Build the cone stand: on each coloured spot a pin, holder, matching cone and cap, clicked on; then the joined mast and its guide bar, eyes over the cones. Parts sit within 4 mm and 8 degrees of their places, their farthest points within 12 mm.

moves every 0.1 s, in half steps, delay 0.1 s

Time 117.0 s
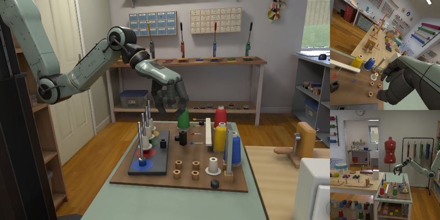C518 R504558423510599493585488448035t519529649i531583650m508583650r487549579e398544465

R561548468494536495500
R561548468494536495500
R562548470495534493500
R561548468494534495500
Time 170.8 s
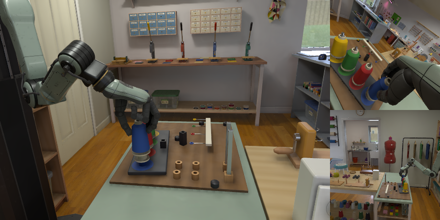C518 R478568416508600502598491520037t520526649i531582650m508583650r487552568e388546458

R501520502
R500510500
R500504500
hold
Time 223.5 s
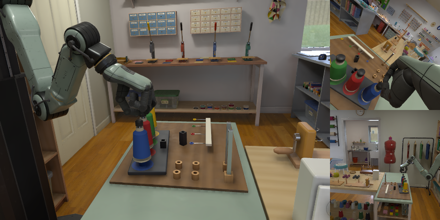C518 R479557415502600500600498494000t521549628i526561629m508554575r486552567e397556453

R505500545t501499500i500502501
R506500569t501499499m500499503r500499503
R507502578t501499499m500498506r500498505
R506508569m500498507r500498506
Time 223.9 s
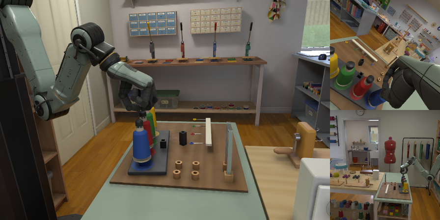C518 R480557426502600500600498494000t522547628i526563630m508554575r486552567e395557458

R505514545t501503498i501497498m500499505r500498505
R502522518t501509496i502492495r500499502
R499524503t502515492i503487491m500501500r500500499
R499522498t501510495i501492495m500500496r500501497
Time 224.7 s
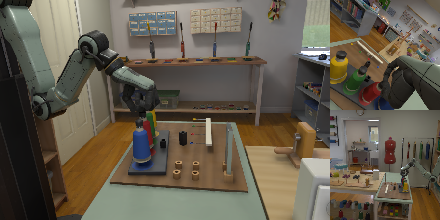C518 R481562435503600500600497494000t522549625i528561627m508553577r486551568e390559464

R499536498t503513496i501488495
hold
hold
R496514498
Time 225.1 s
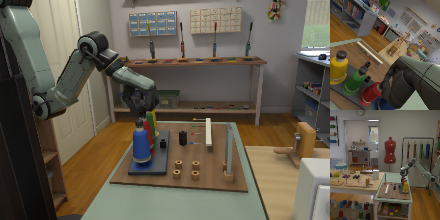C518 R481562435504600500600496495000t520549624i526562627m508554576r486552567e390559464

R496492498t504514496i502487495
R501480497
R502474499i503487492
R498480501t504513493
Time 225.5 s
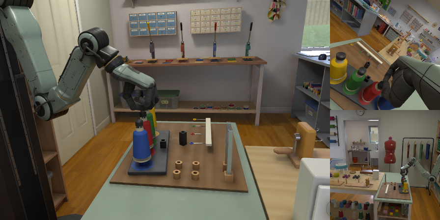C518 R481559434502600500600498494000t520550627i526561630m508554576r486552567e392559463

Ri502486491
hold
hold
R501500516i502487492
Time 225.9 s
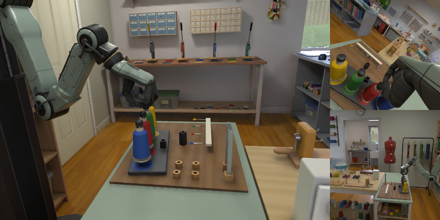C518 R480558435502600500600498494000t520550627i526561630m508554576r486552567e393559462

R502498535t503508495i501491494m500501498r500501498
R505498560t503504497i501495497m500501497r500501497
R508500575t502499499i500500499m500501497
R505506571t501498500i498501500m500500501r500500501
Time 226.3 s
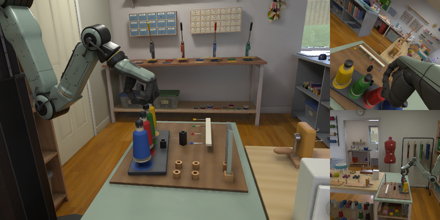C518 R481557444502600500600498494000t521549627i528561630m508555573r486552565e392559465

R505512557i499501500m500499505r500499504
R503518532t501499500m500498507r500498506
R501520509t501500500m500499506r500498505
R499522498m500499504r500499504
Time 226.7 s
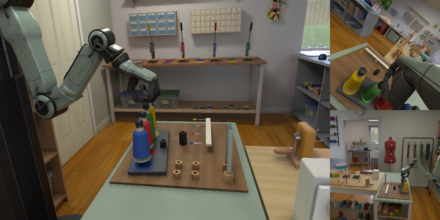C518 R482560454502600500600498494000t521547627i526563630m508553578r486551569e389560470

R499522498t501506497i501495497m500500503
R499524498t501507497i501494497m500500499r500500499
R499530498t502512495i501489495
R500534500t503514494i502487494m500500496r500501497
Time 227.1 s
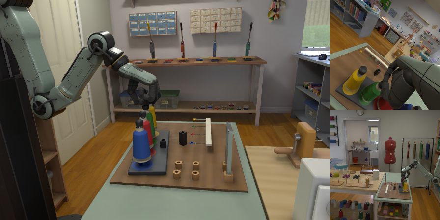C518 R482562454503600500600497494000t522547626i527562628m508553581r486550571e387561470

R500538500
R499538498i502488495m500501497r500501498
R499538498t504514495
Rt504515495i502487495r500501499
hold
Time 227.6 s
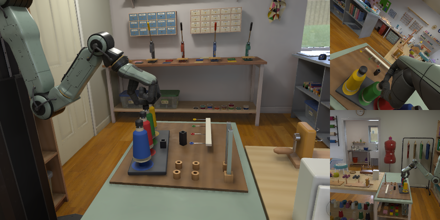C518 R482562454504600500600496494000t521548625i526561627m508554576r486551568e386561470

R499534498m500500499
R500514500
R500494500
R502482499499500503500
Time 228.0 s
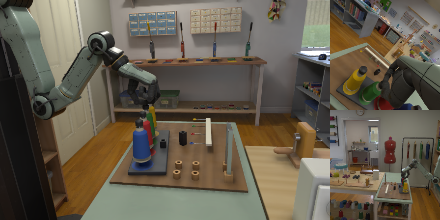C518 R482561454503600500600498494000t521549627i526561629m508554576r486552568e387561470

R499474498i502487492
R497480499t504513492i502488492
hold
Rt504514492m500500501
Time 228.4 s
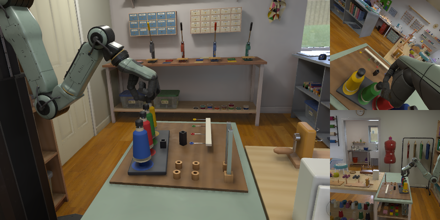C518 R481558454502600500600498494000t520549628i526561629m509554575r486552568e390560469

Ri503487492
hold
R498500501t504513492i503488492m500500499r500500499
Rt503508495i502493495m500501497r500501497
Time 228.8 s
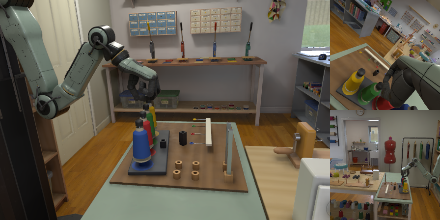C518 R482558454502600500600498494000t520549628i525561630m508554576r486552568e391560469

R500500500t502504497i501497498
R502500506t501499499i500501500m500501497r500501497
R503500522t501498500i499502501m500499502r500499501
R503498544m500498505r500498504
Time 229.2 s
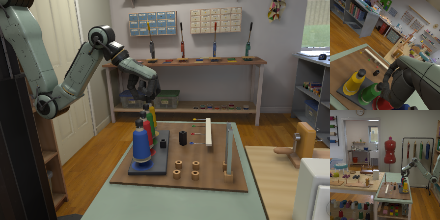C518 R482558455502600500600498494000t521547628i526562630m509555573r486552565e391560469

R505498567m500498507r500498506
R506502576t501502499i500498499m500499506r500498506
R505506567t502508495i501493495
R503514547t503514492i503488492m499500500r501500500
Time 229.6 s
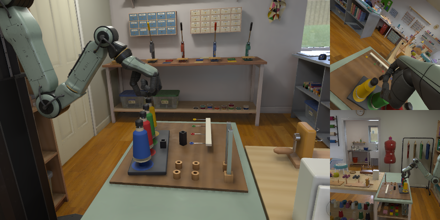C518 R482558469502600499600498494000t521547627i526562630m509553580r486550571e390560473

R500520522t502510494i501491494m500500496r500501497
R501522504t502506497i502495497
R500522500t501500500i501501500m500500497r500501497
R500520500t500498501i500502501m500501498r500501497
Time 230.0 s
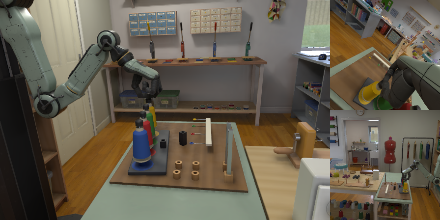C518 R483561474502600500600498494000t522548626i527561629m508553577r486551569e387561474

R498524501t501503499i500497499m500501501r500500501
R497530499t502509497i501491497m500500502
R499534498t503513495i502488494m500500501r500500501
R500536500i500488495m500500499
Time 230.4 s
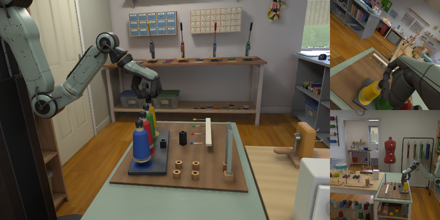C518 R483562474504600500600496494000t523548625i530561627m508553578r486551569e385561475

Ri498490497r500501498
Rt504513496i502488496
Rm500501499
hold
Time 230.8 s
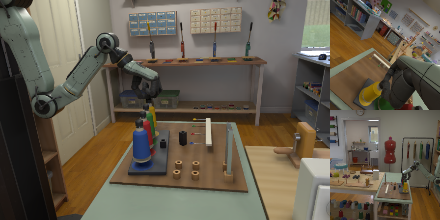C518 R483562474504600500600496494000t520549624i526561627m508554577r486552568e385561475

R498528497t504512496i502489496r500500501
R498512497t503503500i500499500m500498504r500498505
R506494488t503491503i498512503m500498510r500499507
R524474471498502501500t502486504i498517503m500499511r500497510
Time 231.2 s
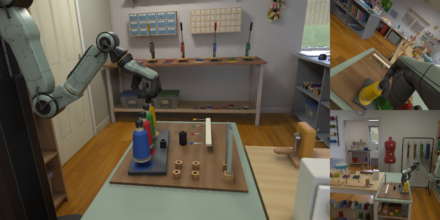C518 R483562474503600500600497494000t520549625i526562628m508553578r486550570e385561475

R542466452499504498500t501487504i498515502r500498508
R558478433499506498500t500492502m500499504
R568494422499506498500t500497500m499500503
R571498420501508497500
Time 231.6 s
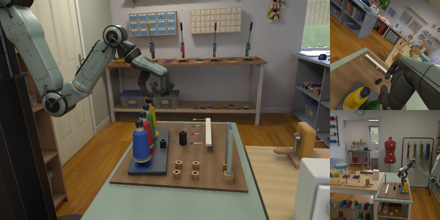C518 R493557462503600500600497491011t522535629i523578630m508552588r486548580e397559471

R573500419499508496500
R571498420498508497500
R569498421498508497500
R571498420499506496500
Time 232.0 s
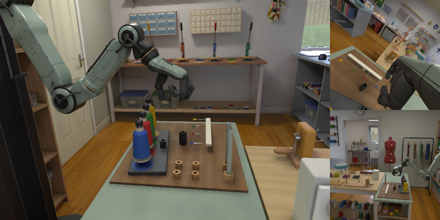C518 R509557445504600500599496486012t522535629i523579630m507553590r486548580e410554465

R573500419499506496500
R571500420497508495500
R571498420497508495500
R572498421497508495500
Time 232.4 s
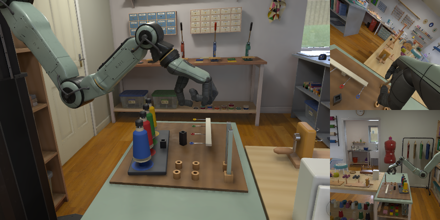C518 R526557428506600499598494481012t522534629i523579630m507553590r486548580e421546456

R569498424499508496500
R563498430499506496500
R551502443497504495500
R533512463
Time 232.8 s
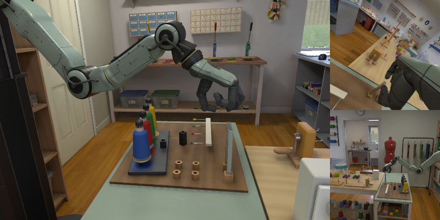C518 R540556412507600499597493476012t522534629i523579630m507553590r486548580e433536448

R518516480498502497500
R508512494
R503506501
R498504501
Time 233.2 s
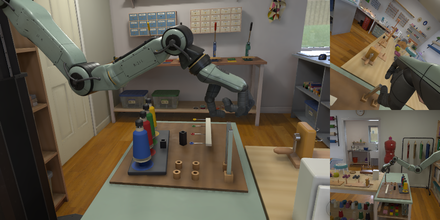C518 R544559408508600498597491475012t522534629i523579630m507553590r486548580e435533446

R500502500
hold
hold
R500514500
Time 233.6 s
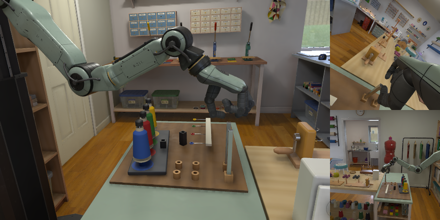C518 R544560408509600498596491475012t522534629i523579630m507553590r486548580e435533446

R497530499
R497540499
R500538500
R500528500
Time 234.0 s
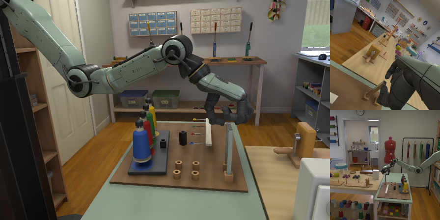C518 R544566408509600498596491475012t522534629i523579630m507553590r486548580e434535446

R500516500
R500506500
hold
hold
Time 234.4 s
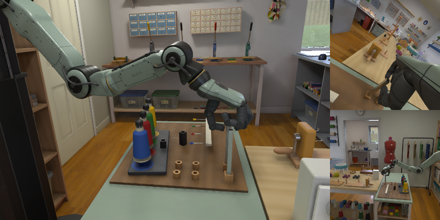C518 R544569408509600498596491475012t522534629i523579630m507553590r486548580e433535447

Rt500502500i500498500
Rt500505500i500495500
hold
Ri500495500
Ri500495500
Ri500495500
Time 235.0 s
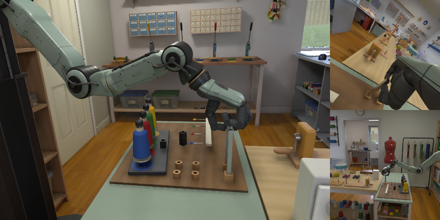C518 R544569408509600498596491475005t522539629i524574631m507553590r486548580e433536447

Rt500501500i501495500
Rt500503500i501495500
Rt500504500i500495500
Rt500500499i500499499
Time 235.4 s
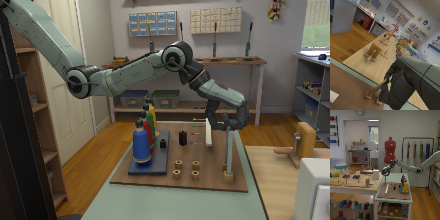C518 R544569408509600498596491475001t522540629i525569631m507553590r486548580e433536447

Rt501502498i501497497m500500498r500500498
Rt501505497i501495496m501500496r500500496
Rt501506497i501494497
Rt501507498m500500496r500500496
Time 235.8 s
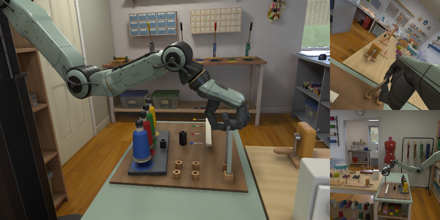C518 R544569408509600498596491475000t522541628i525568630m508553588r486548578e433536447

Ri501494498m500500496r500500497
Rm500500496r500500497
Rm500500496r500501497
R500496500m500500496r500501497
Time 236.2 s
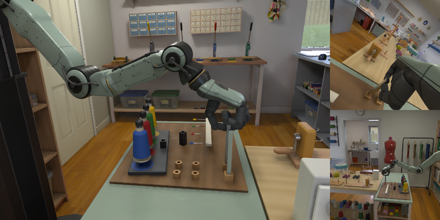C518 R544569408509600498596491475000t522541628i525568631m508553583r486548574e433536447

R500482500
R498460501m500500497r500501497
R497432502
R493412507m500501497r500501498
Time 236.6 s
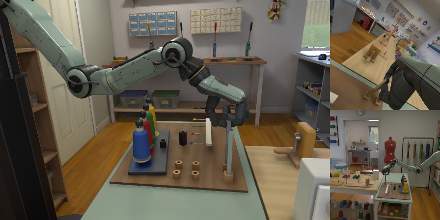C518 R544565408509600498596491475000t522541628i525567631m508553579r486549570e433535447

R476410521
R454422536501498502500r500502499
R434454552501494502500
R422486566501494502500
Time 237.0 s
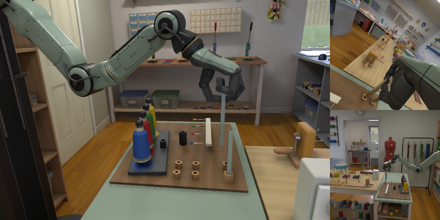C518 R539547412509600498597490476000t522541628i525567631m508554576r486551568e434534447

R415510571501494502500
R417520569501492502500
R417524569502492503500
R418524568502494503500
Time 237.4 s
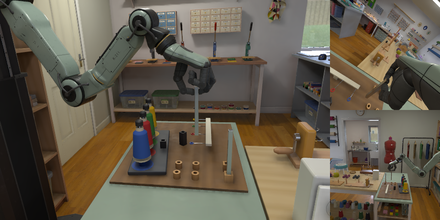C518 R521546426510599498598490480000t522541628i525567631m508554576r486552568e422545454

R423524565501494502500
R430524558501494502500
R451524541
R471526525502498503500
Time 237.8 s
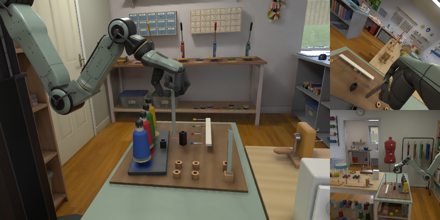C518 R506550438510599498598490484000t522541628i525567631m508554576r486552568e407554462

R488520511
R498512504
hold
R498502501
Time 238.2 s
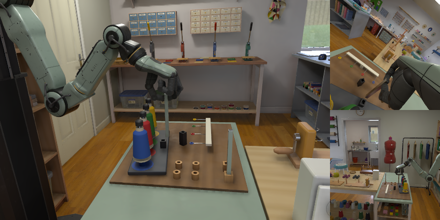C518 R500555443509600499598491485000t522541628i525567631m508554576r486552568e402556464

hold
hold
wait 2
R500500500
hold
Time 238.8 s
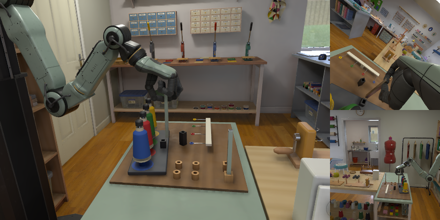C518 R500555443509600499599491485000t522541628i525567631m508554576r486552568e402556464

hold
R490502500
R481504501499500498500
R480506502
R482508502499502498500
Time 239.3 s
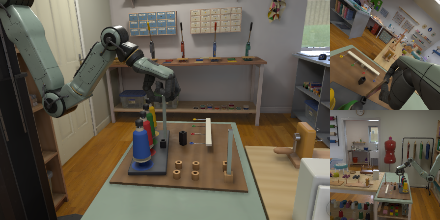C518 R497556443510600499598490485000t522541628i525567631m508554576r486552568e400557465

R489510502
R498508501
R501510502
R500510500
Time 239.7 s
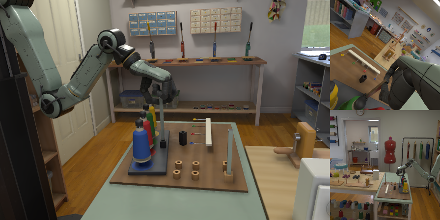C518 R496558443510599498598490484000t522541628i525567631m508554576r486552568e397558466

R500508500
R500506500
hold
hold
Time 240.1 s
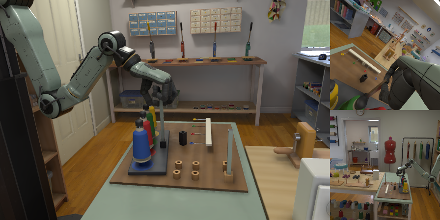C518 R496559443510599498598490484000t522542628i525568631m508554576r486552568e396558466

hold
R500504500t501510495i502490494m500500501r500499501
Rt502515492i503486491
R500504500i503485491
R500506500t502516492r500500499
R500508500m500500499
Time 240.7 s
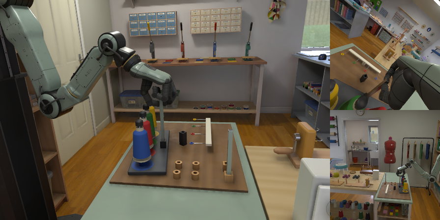C518 R496560443510599498598490484000t522542628i525567631m508554577r486551569e395559467

R500508500r500501499
R500510500
R500514500
hold
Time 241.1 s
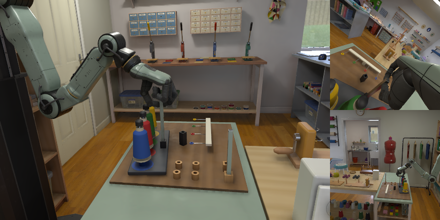C518 R496560443510599498598490484000t522542628i526568631m508554576r486552567e395559467

hold
hold
R500504500t501508497i501492496
R500502500t500500501i500499500
Rt500499500i500501500
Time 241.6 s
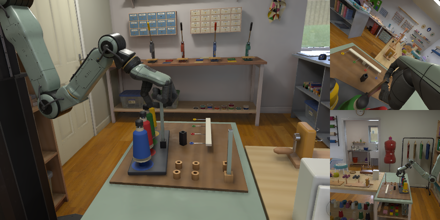C518 R496561443510599498598490484000t522542628i526568631m508554576r486552567e395559467

hold
Rt500499500i500501500
Rt500499500i500501500
Rt500494501i499505500m500500501r500500501
R500498500t500493501i498508499m500499506r500498505
R500486500t500496500m500498509r500499506
